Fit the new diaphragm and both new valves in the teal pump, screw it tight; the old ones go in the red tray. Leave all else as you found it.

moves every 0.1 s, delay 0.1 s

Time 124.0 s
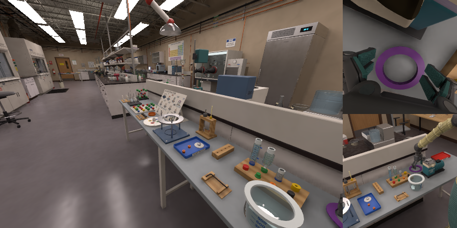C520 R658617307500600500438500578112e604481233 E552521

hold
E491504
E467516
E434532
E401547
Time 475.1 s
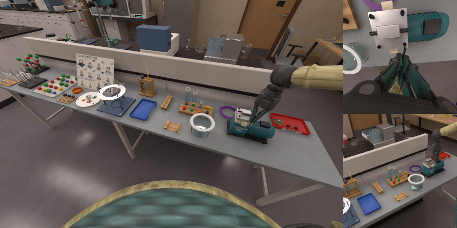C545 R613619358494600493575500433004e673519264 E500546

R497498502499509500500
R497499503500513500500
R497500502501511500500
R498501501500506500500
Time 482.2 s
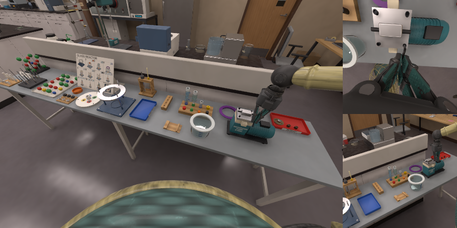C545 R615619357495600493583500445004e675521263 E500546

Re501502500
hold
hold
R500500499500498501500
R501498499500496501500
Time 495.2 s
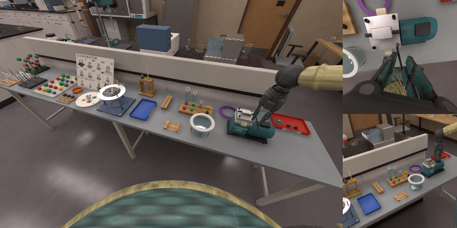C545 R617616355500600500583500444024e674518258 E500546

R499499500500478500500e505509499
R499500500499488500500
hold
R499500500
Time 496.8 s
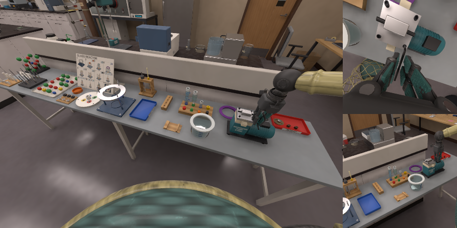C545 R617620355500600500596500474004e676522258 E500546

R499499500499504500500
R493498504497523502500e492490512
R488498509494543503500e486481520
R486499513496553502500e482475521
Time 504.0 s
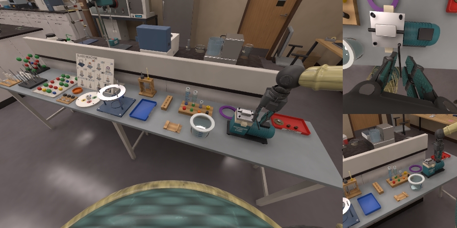C545 R618617355500600500588500452024e673515257 E500546

R500499500500484500500
R499500500500492500500
hold
hold
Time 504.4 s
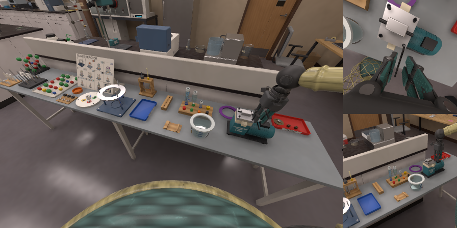C545 R618617355500600500597500477024e675519257 E500546

hold
R499502499
R498506500499499500500
R499508500e501504504
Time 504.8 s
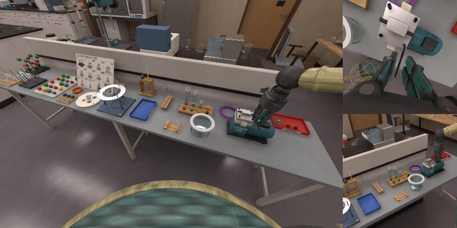C545 R617618355500600500598500478024e675518258 E500546

R501508500e502506502
R502505499
R501502499501500499476
hold
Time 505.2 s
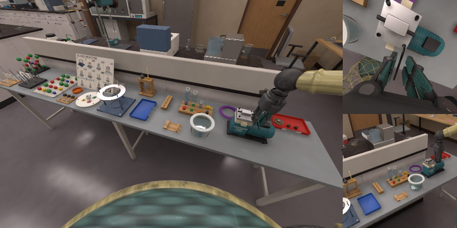C545 R618620355500600500598500478024e675520258 E500546

R498500500500500500500
R499500500
hold
hold
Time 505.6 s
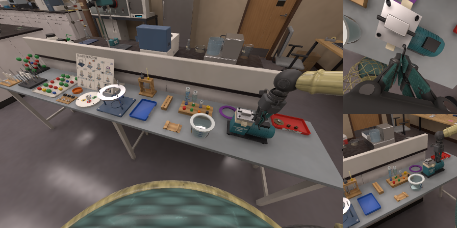C545 R618620355500600500598500478004e675520258 E500546

R498500501499504500500
R493499504496523502500
R487499509494543503500e484479522
R486500512496553502500e481476522
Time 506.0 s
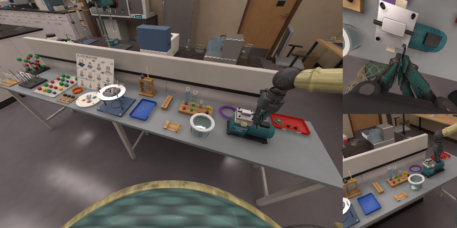C545 R616620356497600496590501456004e673517261 E500546

R487501513499554501500e480475517
R491501515501555500500e479475514
R494501517500556500500e477474515
R497501518500557500500e473471516
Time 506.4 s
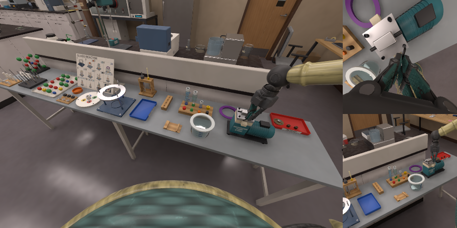C545 R611620362493600498531500405004e665506269 E500546

R501502518501556499500e469469517
R505502517501556499500e467469517
R509501516501556500500e464469517
R512501514500557500500e461469517
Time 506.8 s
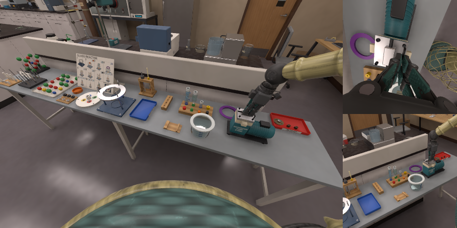C545 R612620370494600503450499413004e653494276 E500546

R515501511500557499500e457470518
R517501508500556498500e454470519
R518501504500556498500e452472520
R519501500499556499500
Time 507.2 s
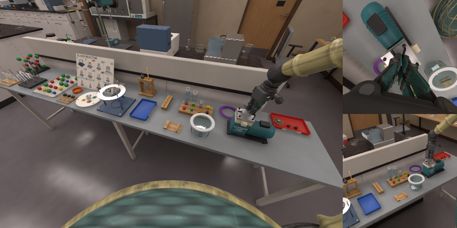C545 R618620375498600507402499480004e636482283 E500546

R518501496499556499500
R517501492499556499500
R515501488499556498500e450484520
R512501485499556499500
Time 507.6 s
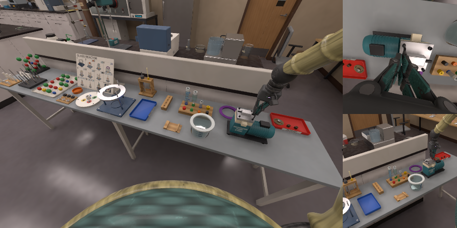C545 R626620373503600506419499559004e616472290 E500546

R509501483499556499500
R505501481499556500500
R502501481499556499500
R497500481499556499500e452499519
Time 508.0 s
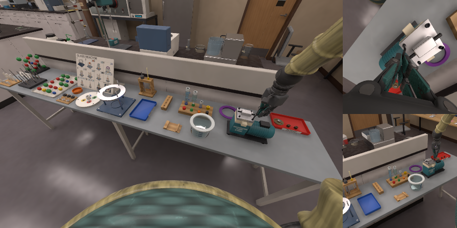C545 R630620366506600502490499599004e597468297 E500546

R494500482499556500500
R490500483499556500500
R487500485499556500500
R484500489499556500500e453508521
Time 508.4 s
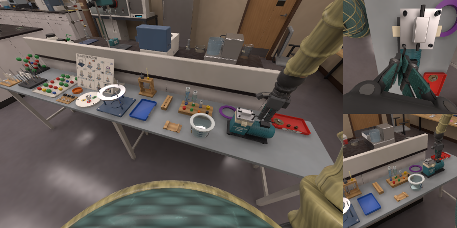C545 R627620359505600496568499574004e578467304 E500546

R482500492499556500500e455511520
R482500496499555501500
R481501500500555501500
R482501504500555500500
